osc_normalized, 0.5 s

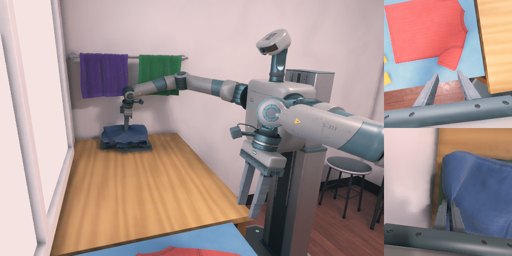R 667 -694 851, 8 -34 -94, -1 94 -35, 8. L 426 455 949, 18 0 -98, 0 -100 0, 52. Base. Camera 756 969 1335, -30 -91 -28, -95 30 3

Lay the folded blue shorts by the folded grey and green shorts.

[-0.013, -0.028, -0.066, 0.012, 0.052, 0.158, 0.91, 0.000, 0.000, 0.000, 0.000, 0.000, 0.000, 0.19, 0.000, 0.000, 0.000]
